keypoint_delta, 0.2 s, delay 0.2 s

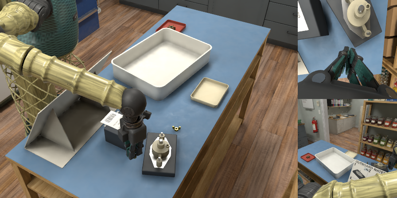R -47 877 711, 0 100 1, 57 0 -82, 3. Base. Camera 989, 0 67 75, 100 0 0

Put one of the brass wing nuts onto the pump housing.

R555482505496500484505500512 B500500500
